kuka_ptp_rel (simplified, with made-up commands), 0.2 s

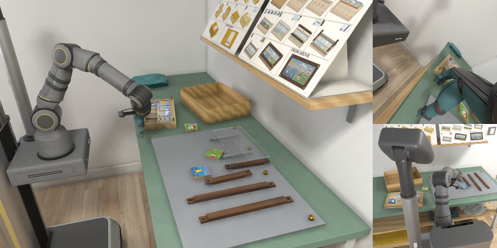R joints -3 23 -36 101 45 86 -134, 414 -75 81, 1 1 -100, 5 100 1, 68, tips 13 -1 104, 18 79 105, 3 79 105. Torso joints 438. Base. Camera 363 -1131 631, 20 87 -45, 97 -24 -3

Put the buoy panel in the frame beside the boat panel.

PTP_REL {A1 0.54, A2 0.26, A3 0.05, A4 -0.21, A5 -0.18, A6 0.51, A7 -1.07}
GRIP(67.2)
